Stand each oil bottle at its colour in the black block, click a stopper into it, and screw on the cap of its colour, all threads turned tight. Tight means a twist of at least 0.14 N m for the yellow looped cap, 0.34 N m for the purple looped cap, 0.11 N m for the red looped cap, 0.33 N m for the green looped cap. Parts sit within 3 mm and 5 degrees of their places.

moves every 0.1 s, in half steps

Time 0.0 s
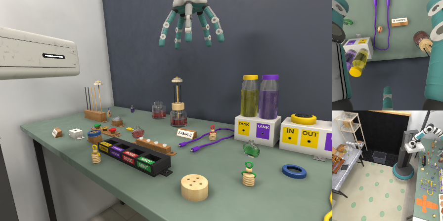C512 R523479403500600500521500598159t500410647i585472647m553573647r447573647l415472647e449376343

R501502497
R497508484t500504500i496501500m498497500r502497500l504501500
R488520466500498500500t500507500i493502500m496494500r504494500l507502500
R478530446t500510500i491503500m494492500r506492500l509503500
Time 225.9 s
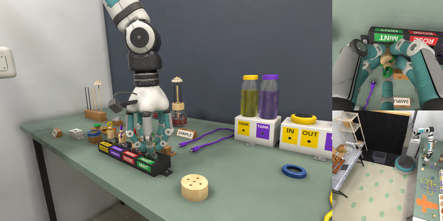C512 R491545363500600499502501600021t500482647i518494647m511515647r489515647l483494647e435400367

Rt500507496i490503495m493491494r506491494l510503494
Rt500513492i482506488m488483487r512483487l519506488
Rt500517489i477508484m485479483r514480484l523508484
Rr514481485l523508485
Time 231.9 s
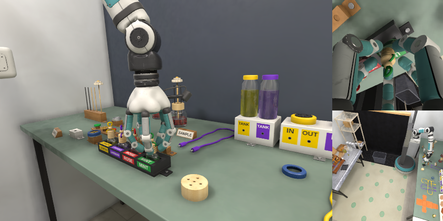C512 R491544363500600499435500424036t500474646i525492646m516520646r486521646l475492646e435400367

R501458497m500501500
R501444497t500499500
R500444496
R501454497
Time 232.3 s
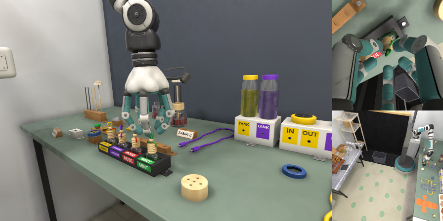C512 R490533363500600499435500424037t500473646i525492646m516521646r485521647l475492646e429393368

R501472497
hold
hold
hold
hold
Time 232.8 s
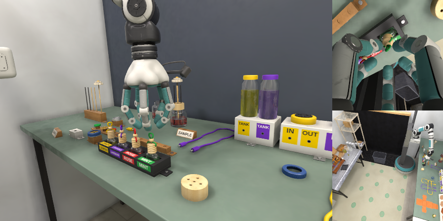C512 R491530363500600499435500424037t500473646i525492646m516521646r485521647l475492646e427391368

R496496491502510499500t500496500i504499500m502504500r497504500l496499500
R489490483502522499500t500493500i507498500m504506500r495506500l493497500
R481482476500536500500t500490500i510497500m506509500r493509500l490497500
R476478469501548502500t500489500i511496500m507509500r493509500l489496500
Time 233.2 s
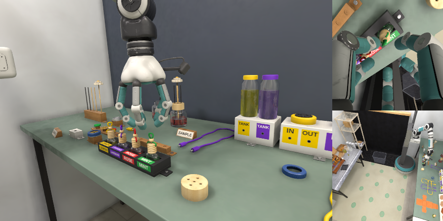C512 R489528361501600500427500431047t500468646i529491646m518525646r482525647l470490646e424388367

R473476464500554500500t500489500i512496500m507510500r493510500l489496500
R471476463500556500500t500489500i511496500m507510500r493510500l489496500
R474476466500554500500t500489500i511496500m507510500r493510500l489496500
R476478469501550502500t500489500i511496500m507509500r493509500l489497500
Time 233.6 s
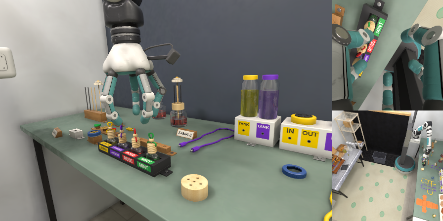C512 R482522353501600500404501470079t500452647i544486647m528538646r473538647l456485646e418384365

R481484476501538502500t500490500i511497500m506509500r493509500l489497500
R488490484500526500500t500493500i508498500
R495496489
hold
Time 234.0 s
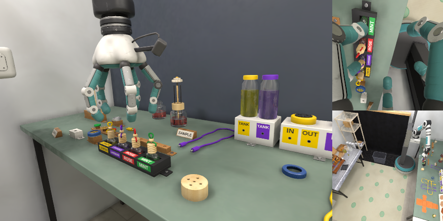C512 R479519350501600500400501491098t500443647i554483647m533546646r466546647l446483646e415381364

R501502497501500502500
hold
hold
hold
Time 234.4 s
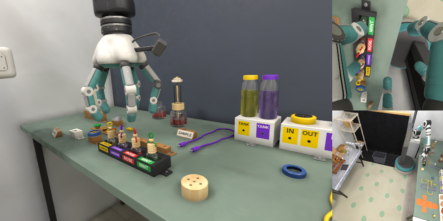C512 R479519350500600500400500491100t500442647i555482647m534547646r466547647l445482646e415381363

hold
hold
hold
hold
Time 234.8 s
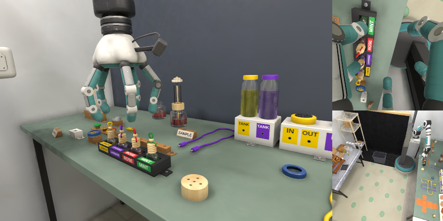C512 R479519350500600500400500491100t500442647i555482647m534547646r466547647l445482646e415381364

hold
hold
hold
hold
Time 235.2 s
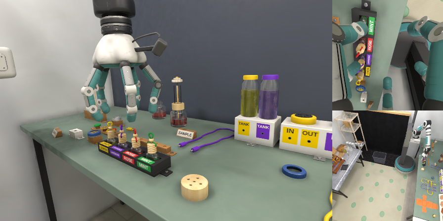C512 R479519350500600500400500491100t500442647i555482647m534547646r466547647l445482646e415381363

done
